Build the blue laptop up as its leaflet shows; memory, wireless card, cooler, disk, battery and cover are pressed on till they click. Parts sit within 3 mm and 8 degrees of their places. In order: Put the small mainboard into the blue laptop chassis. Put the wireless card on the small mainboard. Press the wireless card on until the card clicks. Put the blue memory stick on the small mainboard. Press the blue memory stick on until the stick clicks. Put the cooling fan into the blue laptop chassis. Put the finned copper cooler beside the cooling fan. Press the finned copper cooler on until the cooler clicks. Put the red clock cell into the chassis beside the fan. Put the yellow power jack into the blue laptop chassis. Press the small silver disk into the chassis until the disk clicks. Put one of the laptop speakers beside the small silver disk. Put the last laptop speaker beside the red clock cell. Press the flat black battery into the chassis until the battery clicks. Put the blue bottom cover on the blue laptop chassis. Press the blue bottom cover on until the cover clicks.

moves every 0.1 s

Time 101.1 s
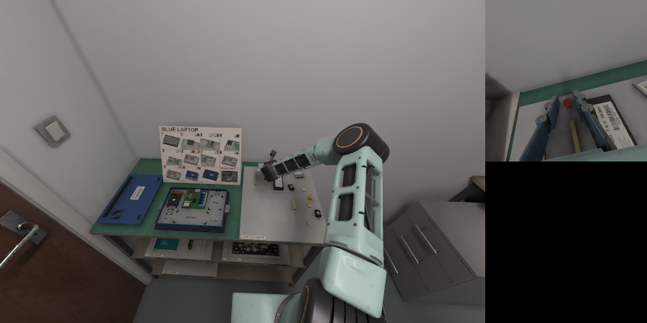C543 R532677431504566575600499495034e571567336 E502543

R500500499500500500479
hold
R500500500
hold
hold
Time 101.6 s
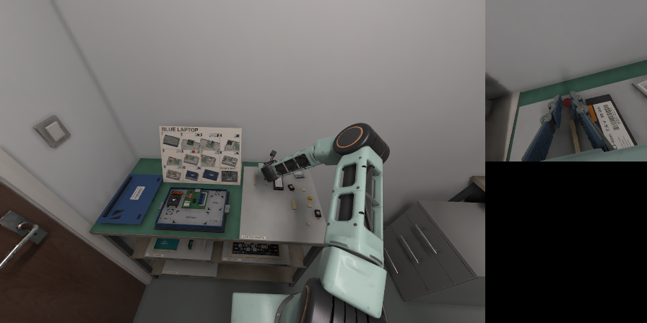C543 R532677431504566575600499495020e571567336 E502543

hold
R500500500500500500492
hold
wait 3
R500492500
R499483498
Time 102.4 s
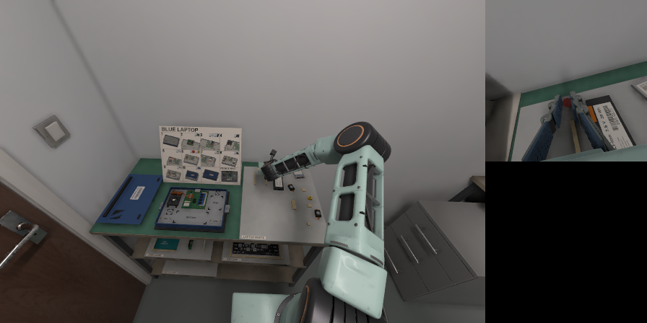C543 R532675431504566575600499495019e571565336 E502543

R493473490500497500500
R485469480500494500500
R476473469500491500500
R469483463500488500500
R464491461500486500500e508489490
